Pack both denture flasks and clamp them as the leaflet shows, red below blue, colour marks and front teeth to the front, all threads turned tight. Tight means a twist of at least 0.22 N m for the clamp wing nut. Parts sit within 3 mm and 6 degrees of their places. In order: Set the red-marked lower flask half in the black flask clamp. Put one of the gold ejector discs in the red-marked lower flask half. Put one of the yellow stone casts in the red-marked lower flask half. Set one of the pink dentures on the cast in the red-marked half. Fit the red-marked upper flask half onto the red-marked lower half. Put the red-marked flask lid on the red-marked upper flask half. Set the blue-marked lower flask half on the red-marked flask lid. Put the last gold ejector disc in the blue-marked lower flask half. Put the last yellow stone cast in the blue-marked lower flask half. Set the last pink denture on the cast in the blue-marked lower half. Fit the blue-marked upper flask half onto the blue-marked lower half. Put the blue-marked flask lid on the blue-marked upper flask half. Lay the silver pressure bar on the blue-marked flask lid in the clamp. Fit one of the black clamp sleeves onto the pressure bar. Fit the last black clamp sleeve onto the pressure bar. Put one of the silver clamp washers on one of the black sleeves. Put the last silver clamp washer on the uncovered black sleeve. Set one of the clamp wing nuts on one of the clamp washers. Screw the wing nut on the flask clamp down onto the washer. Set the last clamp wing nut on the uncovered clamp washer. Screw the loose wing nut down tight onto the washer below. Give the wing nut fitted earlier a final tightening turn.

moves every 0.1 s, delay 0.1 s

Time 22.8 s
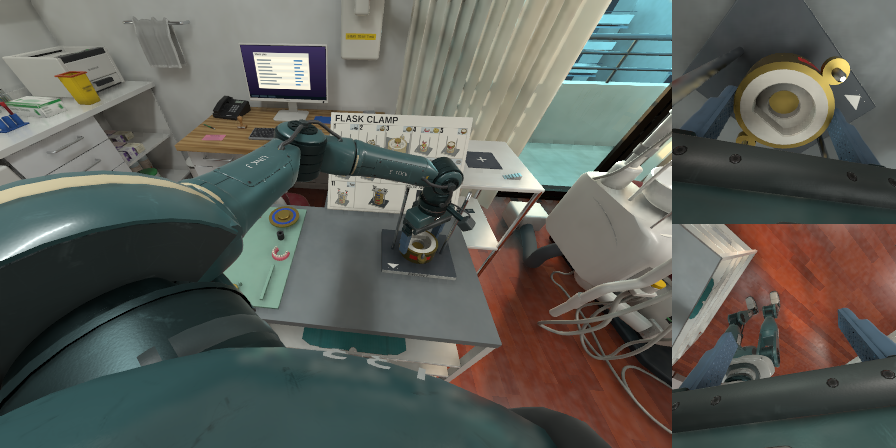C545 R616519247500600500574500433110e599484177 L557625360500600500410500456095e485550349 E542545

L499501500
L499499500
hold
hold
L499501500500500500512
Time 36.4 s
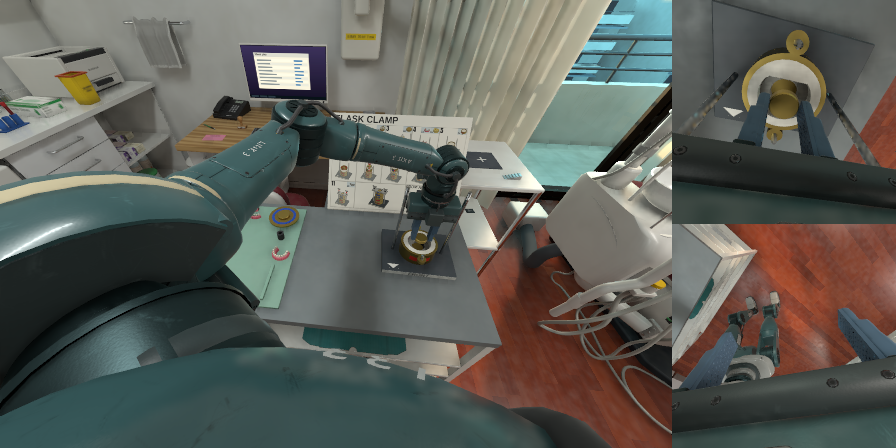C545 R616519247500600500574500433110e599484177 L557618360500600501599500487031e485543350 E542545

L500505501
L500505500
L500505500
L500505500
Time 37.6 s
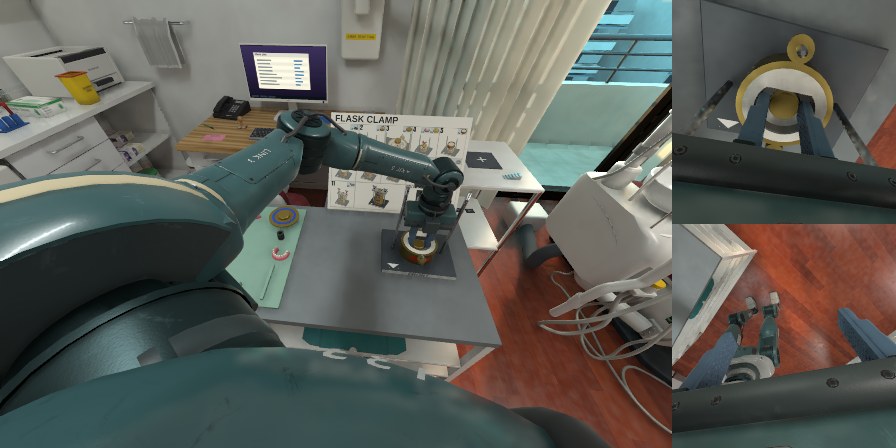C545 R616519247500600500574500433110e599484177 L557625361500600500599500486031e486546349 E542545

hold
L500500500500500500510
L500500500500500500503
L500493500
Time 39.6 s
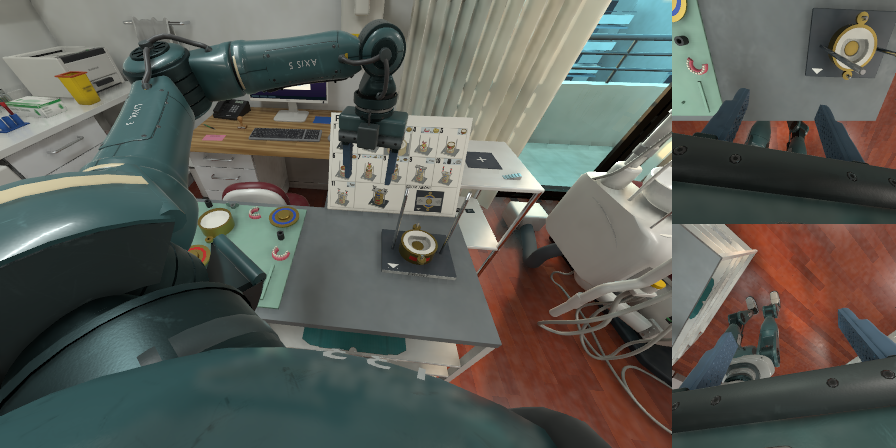C545 R616519247499600500574501433110e599484177 L514571358501600500594499466072e442525350 E542545

L442513497500510501500
L442515497499510501500
L442515497499510501500
L444515497500509501500
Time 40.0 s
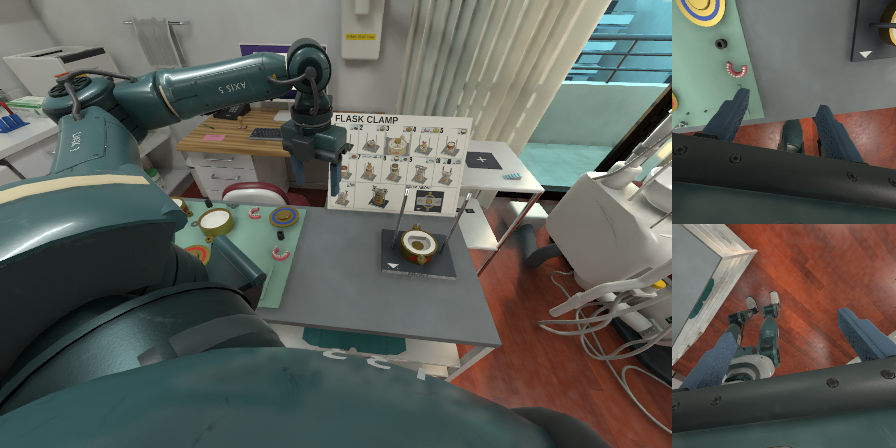C545 R616519247499600500574501433110e599484177 L488577357500600500588500452072e419532340 E542545

L444515497500509501500
L444516497500510500500
L444516497500510500500e467520454
L443515497500510501500e473522454
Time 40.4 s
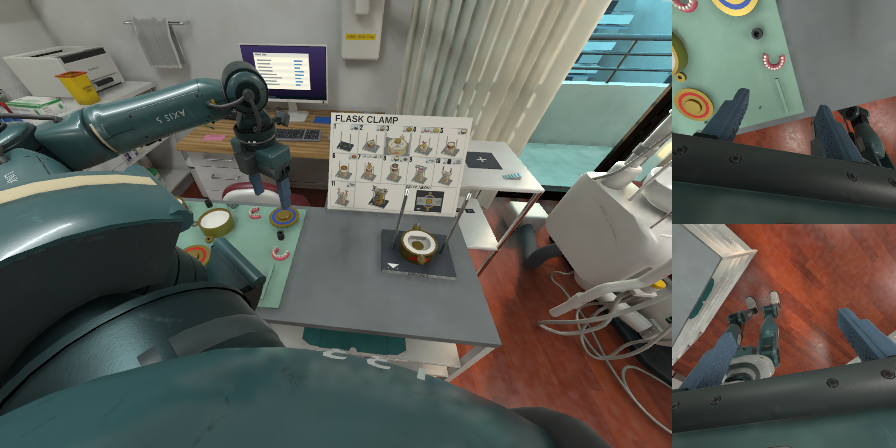C545 R616519247499600500574501433110e599484177 L464583355501600500580499440072e400540322 E542545

L444515497500510501500e478518454
L445515496500510501500e481509454
L445515497500510501500e484500456
L443514497500510501500e488497459
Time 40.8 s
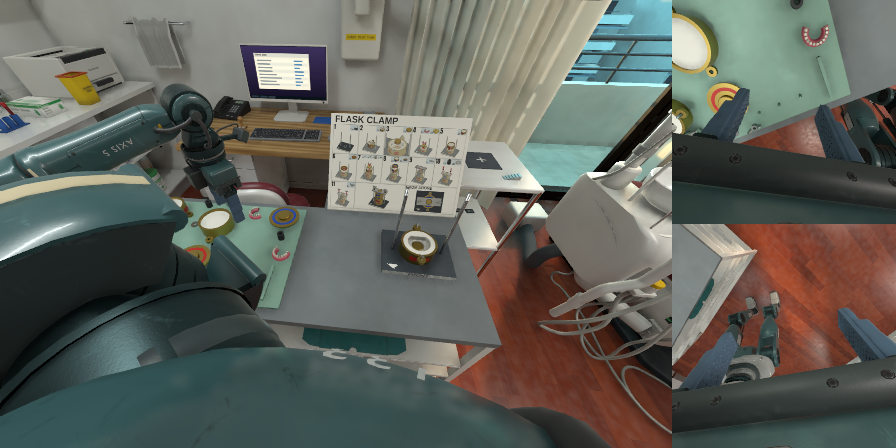C545 R616519247500600500574500433110e599484177 L439590354500600500570500429072e390548302 E542545

L444514497500510500500e492500463
L444515497500510500500e495504467
L444515497500510501500
L444515497501510501500
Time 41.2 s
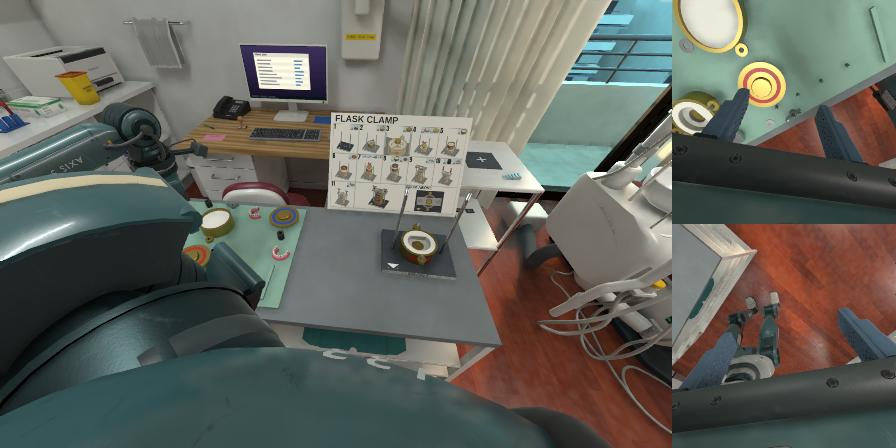C545 R616519247500600500574501433110e599484177 L415597352500600500559499419072e386548285 E542545

L445514497500510500500e499501481
L444515496500510500500e500503486
L445515497500510500500e500502491
L444515497500510501500e500500496
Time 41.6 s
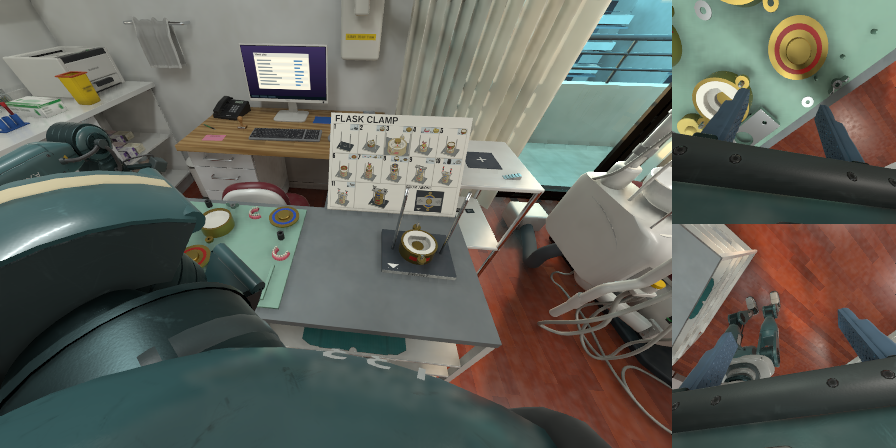C545 R616519247500600500574501433110e599484177 L390603351501600500546499411072e385548276 E542545

L445514497501510501500e500500500
L446514497501510501500e500502506
L446515497500510501500e501504510
L447514498500509500500
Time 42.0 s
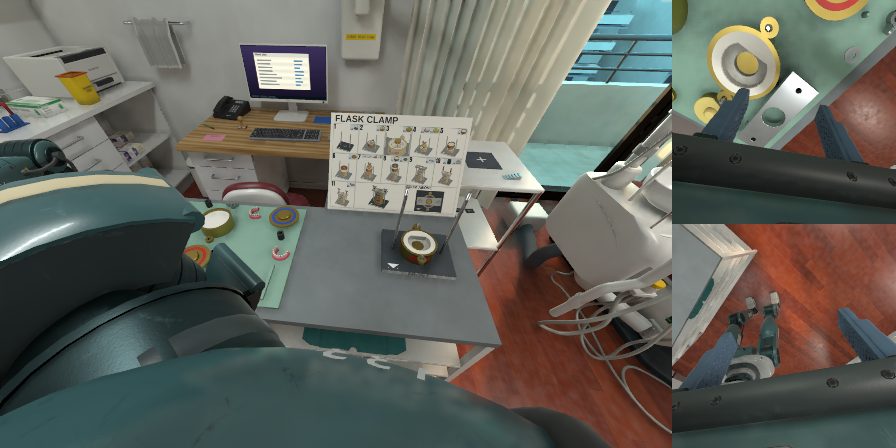C545 R616519247500600500574501433110e599484177 L366610349500600500532500405072e385549276 E542545

L451513498500509500500
L464510499500507501500
L484504501
L497501502
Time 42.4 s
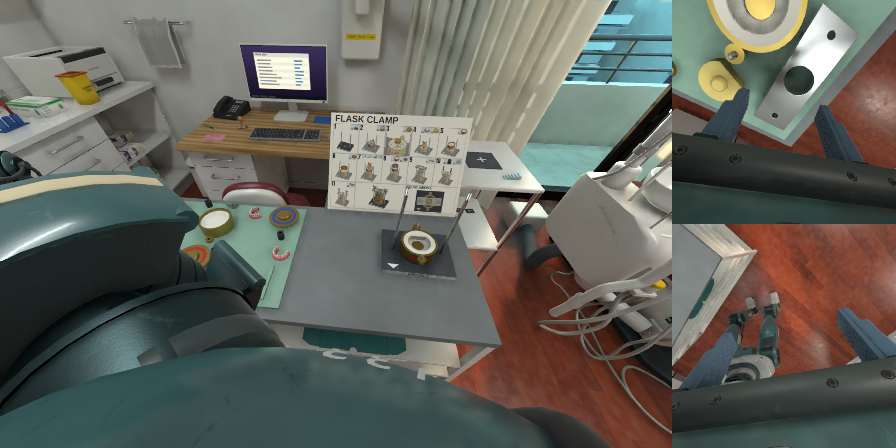C545 R616519247500600500574500433110e599484177 L347615348501600499522499402072e386550284 E542545

hold
hold
hold
B499501500
B496505496
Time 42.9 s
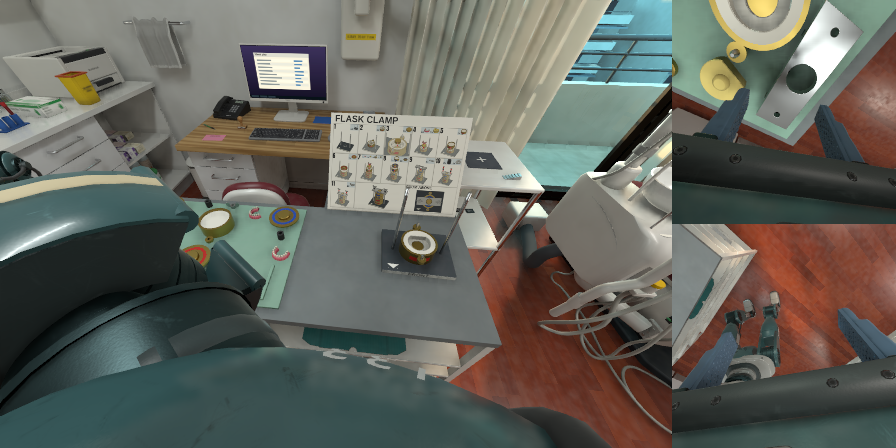C545 R616519247500600500574500433110e599484177 L347615348500600500521500402072e386550285 E542545

B491512488
B485521480
B480527476
L499501500 B478529474
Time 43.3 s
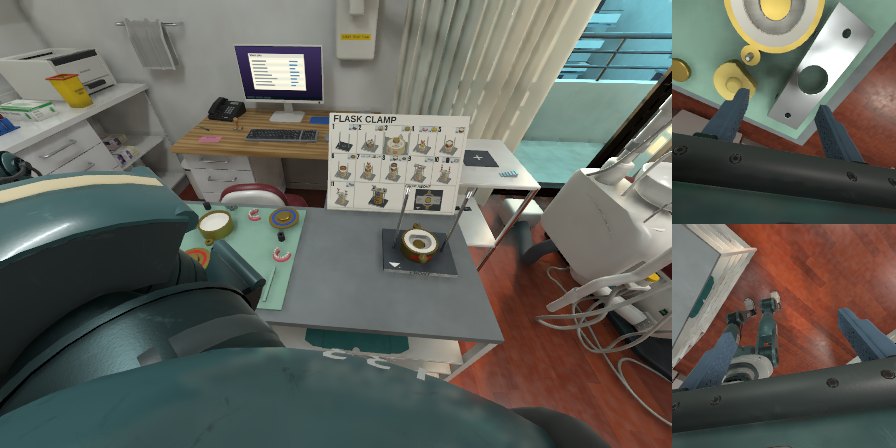C545 R616519247499600500574501433110e599484177 L347614348500600500521500402072e385550285 E542545

B480527475
B484521480
B490514487
hold
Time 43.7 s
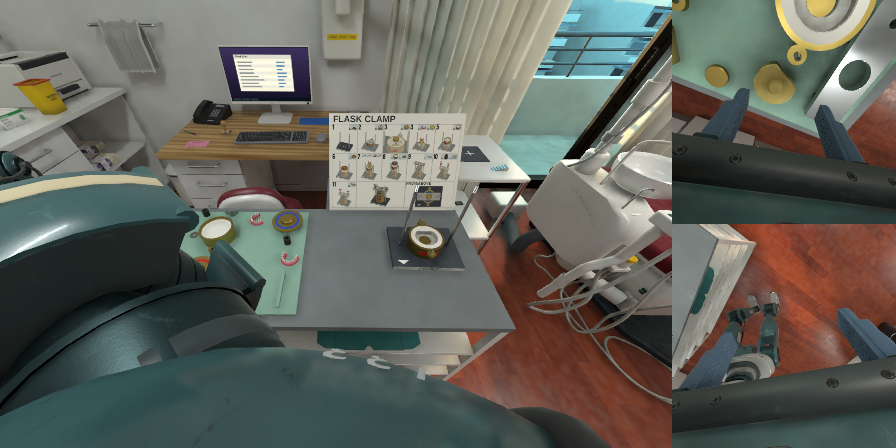C545 R616519247500600500574500433110e600484177 L348615348500600500521500402072e386550285 E542545

hold
hold
hold
hold
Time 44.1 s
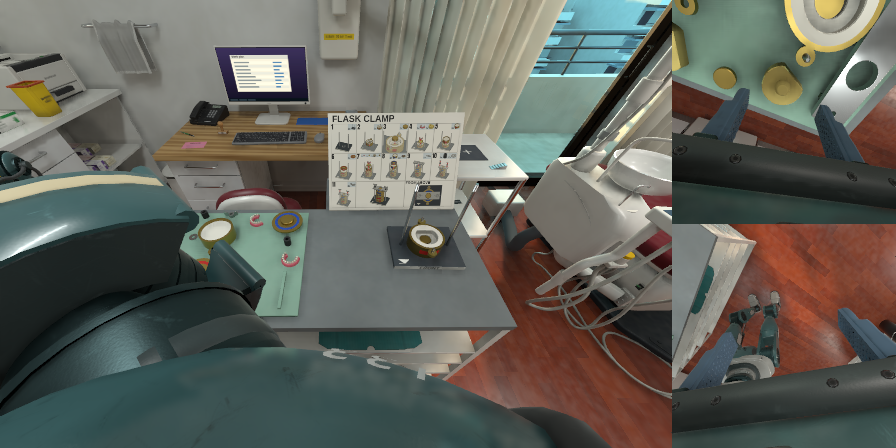C545 R616519247499600500574501433110e599484177 L347614348500600500521500402072e386550285 E542545

hold
hold
L500502500
L499513500500503500500
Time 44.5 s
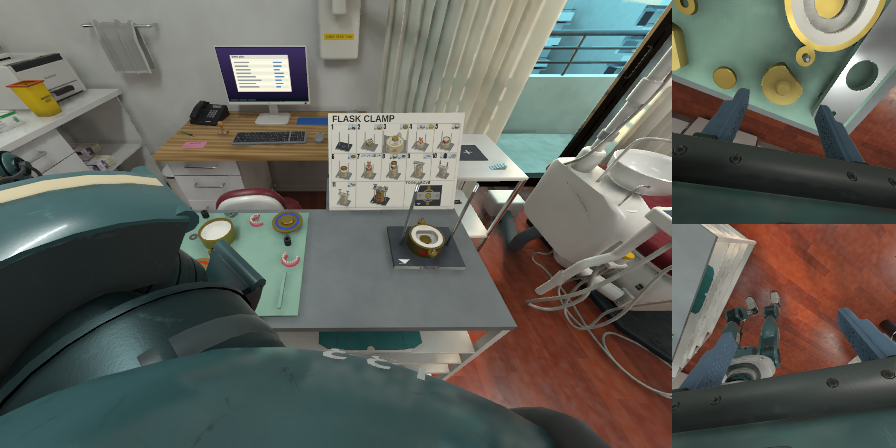C545 R616519247500600500574500433110e599484177 L347615348500600500521500402072e386550285 E542545

L499524501500506500500
L499527501500506500500
L499524501501504500500
L499519500501502500500
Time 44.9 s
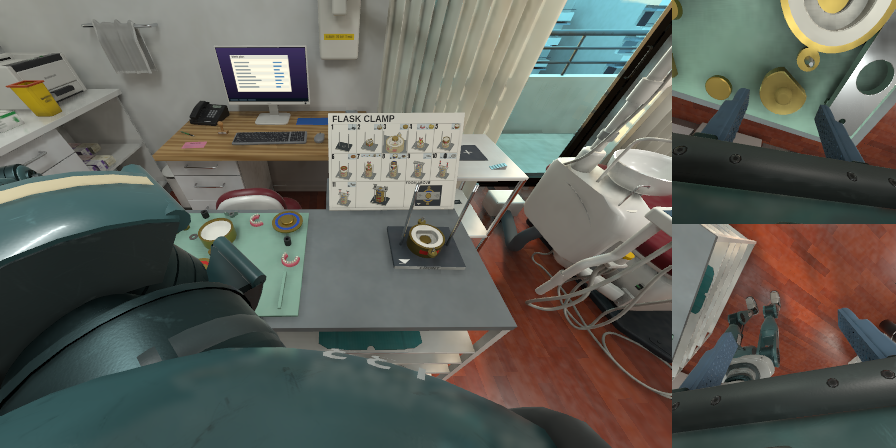C545 R616519247500600500574500433110e599484177 L347623349500600500515500401072e387553287 E542545

L500514500500501500500
L500508500
hold
hold
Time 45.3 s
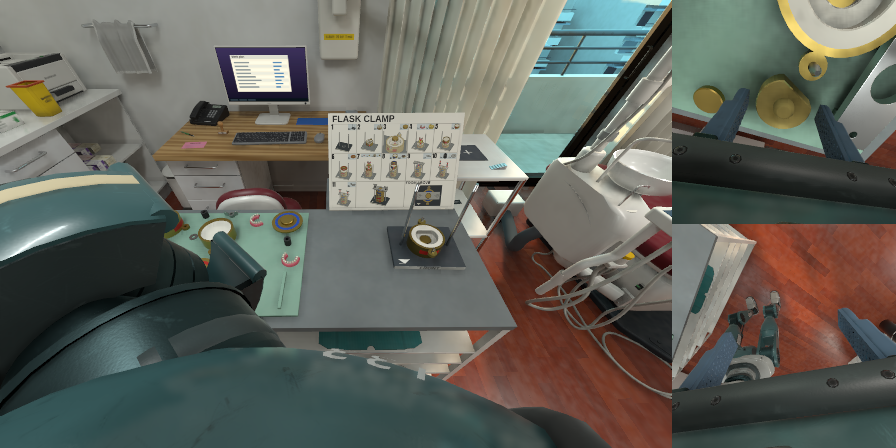C545 R616519247500600500574500433110e599484177 L347630349500600500513500401072e388556288 E542545

L500499500500500500476
hold
hold
hold
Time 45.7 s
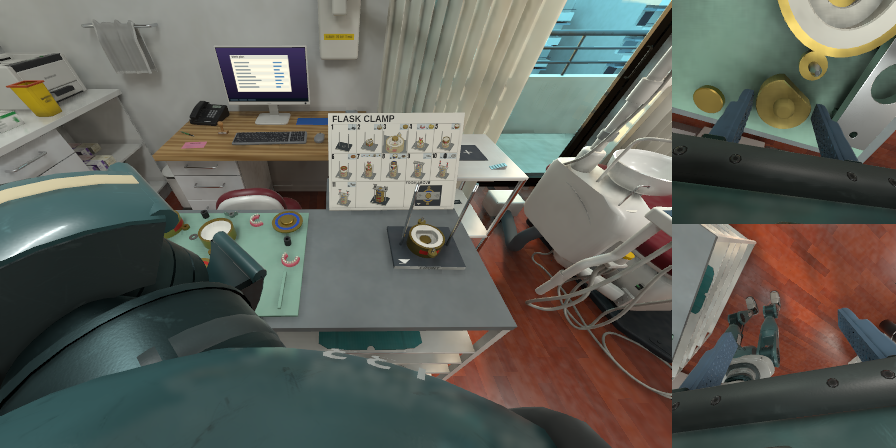C545 R616519247500600500574500433110e599484177 L347629349500600500513500401059e388556288 E542545

hold
hold
hold
L500500500500500500504
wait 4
L500486500
L501470500e497489490
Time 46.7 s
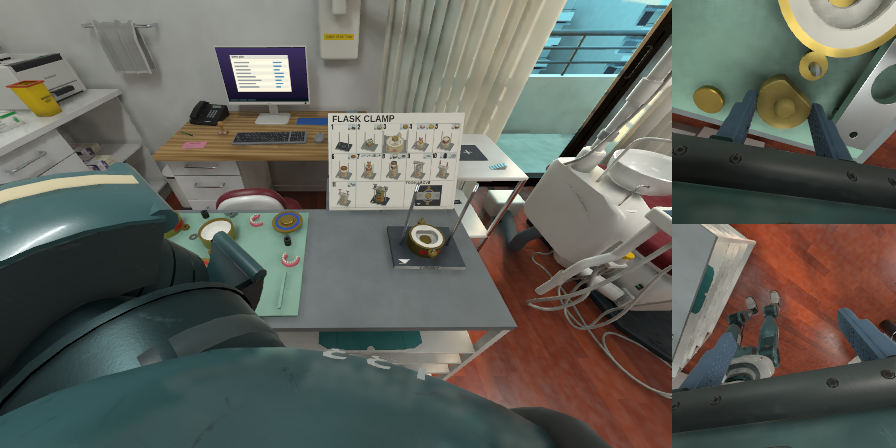C545 R616519247500600500574500433110e599484177 L347629349500600500513500401056e388556288 E542545

L504453500500499500500e495482488
L511444501500497500500e495478486
L530451503500492500500
L548464504500487500500
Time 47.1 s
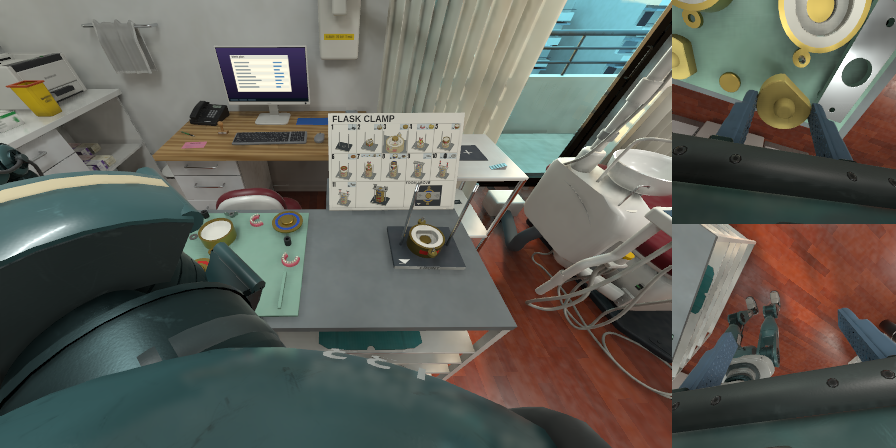C545 R616519247500600500574500433110e599485177 L351608349500600500517501401056e386548283 E542545

L559476504500483499500
L564483505500482499500e500500489
L565487505500482499500
L565488505500481499500
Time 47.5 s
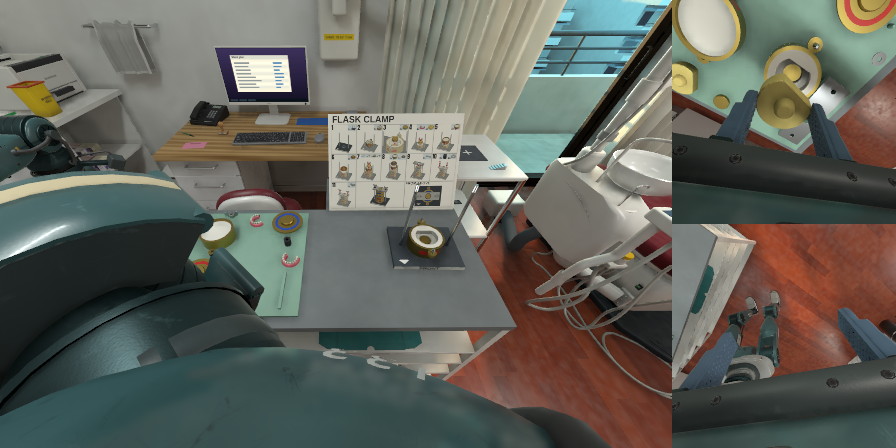C545 R616520247500600500574500433110e599485177 L376599351499600501540501408056e385545276 E542545

L566487505499481499500e500501510
L567486506500482499500
L566487506500482499500
L566487505500481499500e503498529
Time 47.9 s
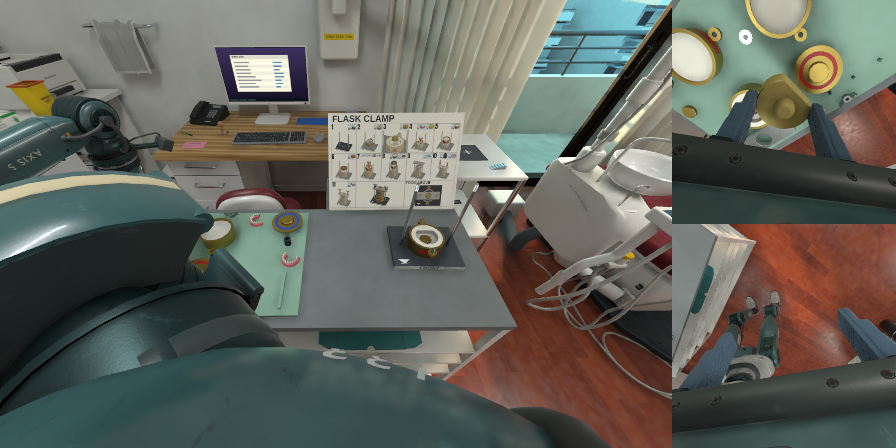C545 R616519247500600500574500433110e599484177 L405592353499600501564501423056e385544279 E542545

L566487505500481499500e505500534
L566487505500482499500e508499540
L566487505500482499500e512496546
L565487505500482499500e516494549
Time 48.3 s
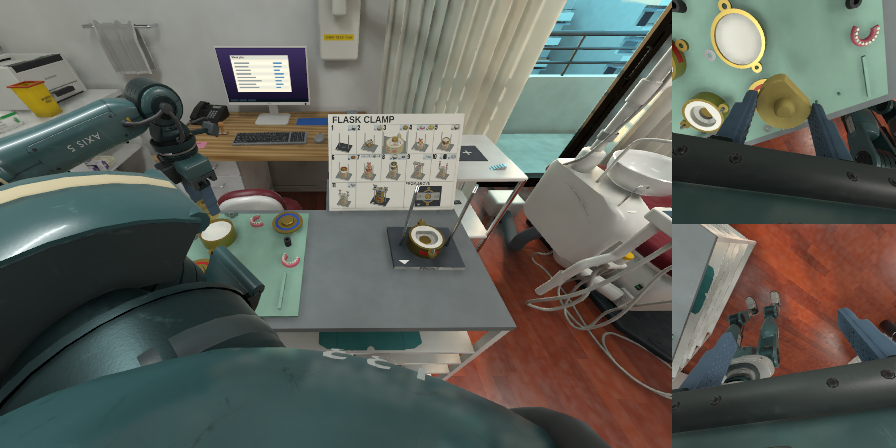C545 R616520247500600500574500433110e599484177 L433587355499600501582501443056e387544294 E542545

L565486505500481499500e522493552
L565486505500481499500
L566486505500482499500
L565487505499482499500
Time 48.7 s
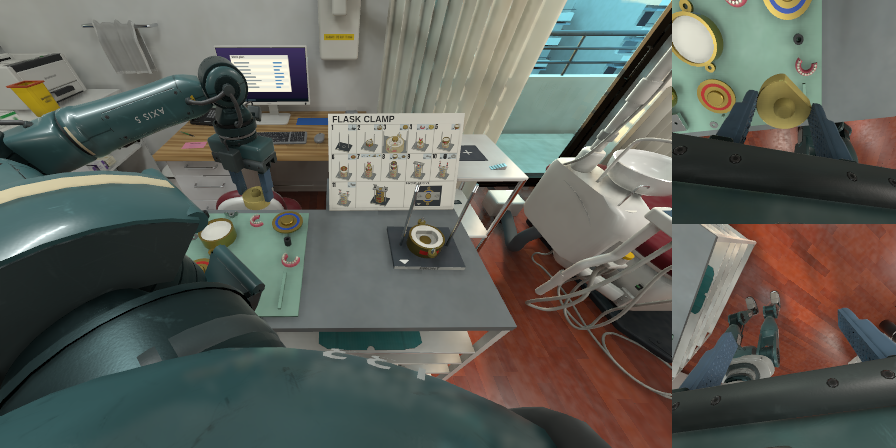C545 R616519247500600500574500433110e599484177 L461581358499600501595501468056e396540317 E542545

L565487505500481499500
L565486505500481500500
L565486504500482500500
L565487504500482499500
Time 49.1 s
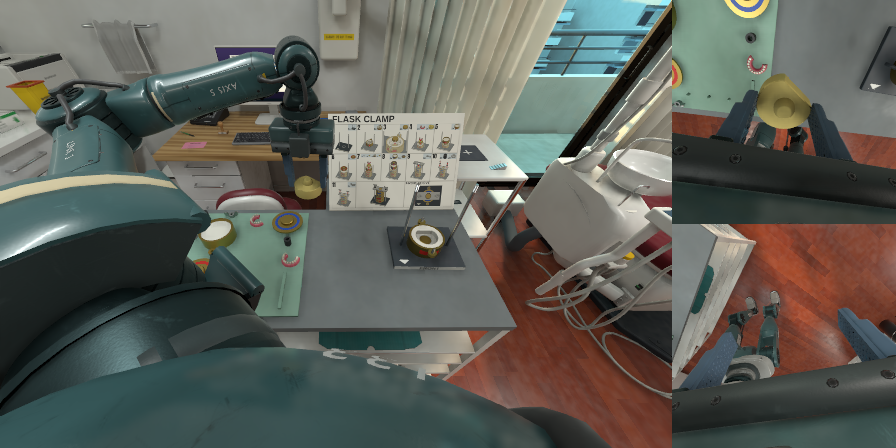C545 R616519247500600500574500433110e599484177 L490575360499600500600501496056e416535338 E542545

L564489505500482499500
L563490505500483499500e559487520
L563492505501484499500e558487514
L562495505501485499500e559490509
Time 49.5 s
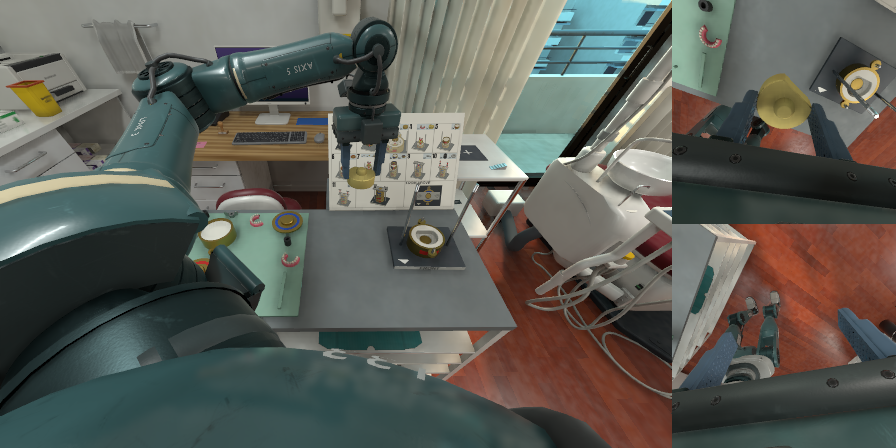C545 R616519247500600500574500433110e599484177 L517570362500600499598501521056e441530350 E542545

L561498505500486500500
L559500505500487500500
L558502505501488499500
L556503505501489499500
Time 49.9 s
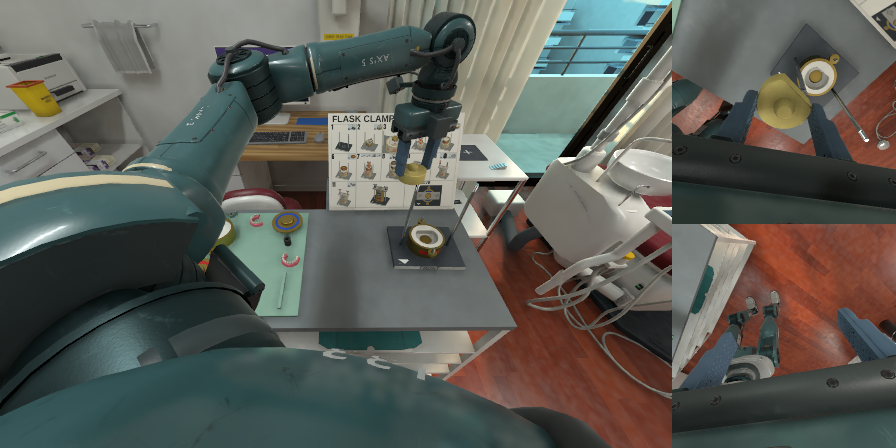C545 R616519247500600500574500433110e599484177 L544569364499600499591501541056e468527353 E542545

L548502504501491500500
L537502504501493500500
L519501503501495499500
L505501502500498499500
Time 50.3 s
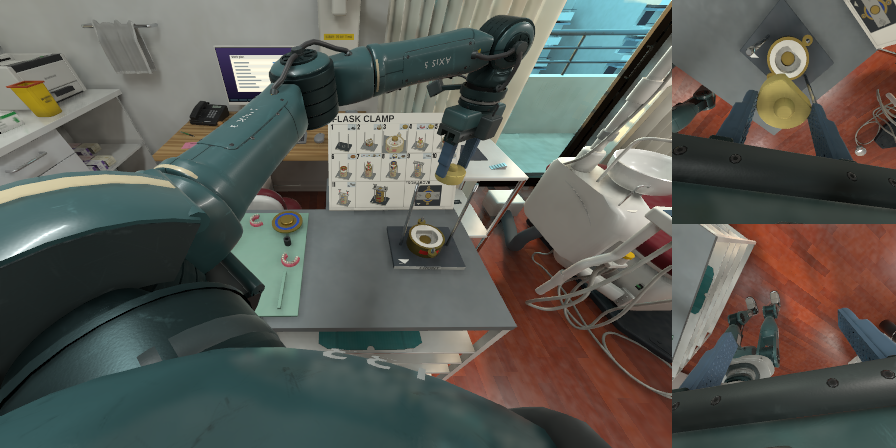C545 R616519247500600500574500433110e599484177 L563570365499600500585501552056e490526347 E542545

L499500502
hold
L500501501
L500510502
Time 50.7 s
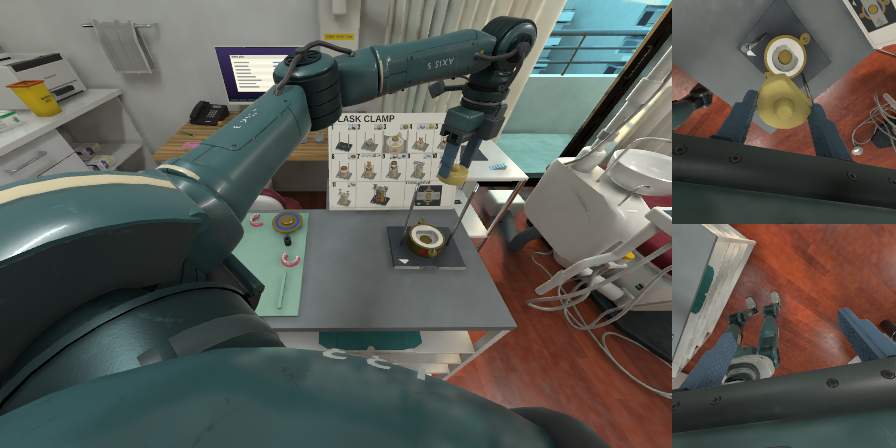C545 R616519247500600500574500433110e599484177 L564570365500600500585500553056e492526347 E542545

L500522504500499500500
L500535503
L500544501
L500548500
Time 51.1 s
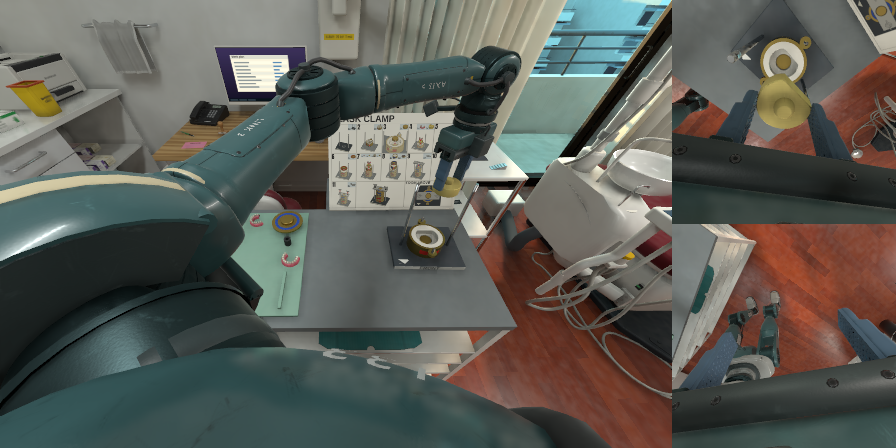C545 R616519247500600500574500433110e599484177 L564582366500600500584500554056e491531348 E542545

L500549500
L500549500
L500548500
L500540500
